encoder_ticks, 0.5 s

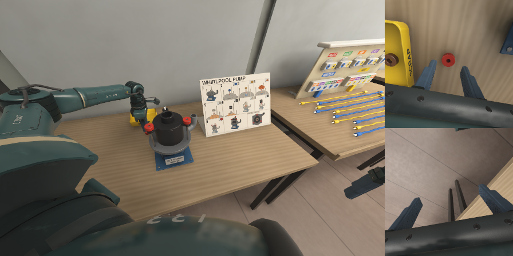R joints -28 133 25 119 -60 65 -138, 383 -279 205, 0 0 -100, 0 100 0, 110. L joints 83 74 -96 79 -90 78 -45, 446 514 58, -1 0 -100, -78 -63 0, 47. Torso joints 332. Base. Head 29 41. Camera 103 40 507, 66 36 -66, 48 -88 0
1735,3556,2332,3405,1365,2790,479,110,2992,2889,958,2950,1026,2933,1531,47,332,0,0,2048,2373,2518

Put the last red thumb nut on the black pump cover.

1735,3557,2332,3405,1365,2790,479,110,2980,2884,956,2945,1026,2918,1549,47,332,0,0,2048,2373,2518
